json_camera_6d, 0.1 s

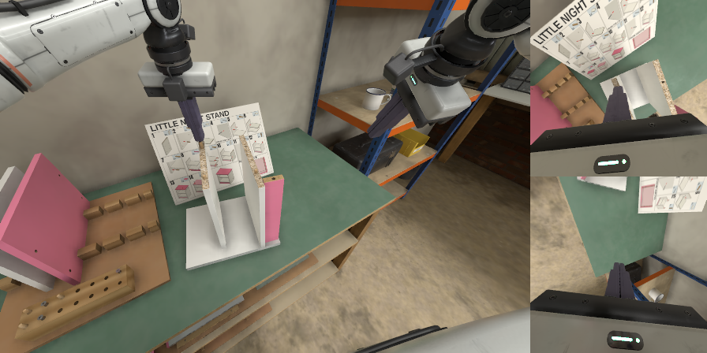R 249 -103 435, 2 30 95, -19 -93 30, 0. L -168 -106 492, -1 59 81, 100 -1 2, 0. Base. Head -15 43. Camera 586, 0 -73 -69
{"right": {"position": [0.249, -0.103, 0.435], "rotation": [-0.981, 0.191, -0.041, -0.195, -0.934, 0.299], "gripper": 0.000}, "left": {"position": [-0.168, -0.106, 0.492], "rotation": [-0.022, -0.806, 0.592, 1.000, -0.012, 0.022], "gripper": 0.000}, "base": [0.000, 0.000, 0.000], "head": [-0.260, 0.758]}

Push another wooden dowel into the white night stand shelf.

{"right": {"position": [0.249, -0.103, 0.435], "rotation": [-0.981, 0.191, -0.041, -0.195, -0.934, 0.299], "gripper": 0.005}, "left": {"position": [-0.168, -0.099, 0.499], "rotation": [-0.022, -0.806, 0.592, 1.000, -0.012, 0.022], "gripper": 0.000}, "base": [0.000, 0.000, 0.000], "head": [-0.260, 0.758]}
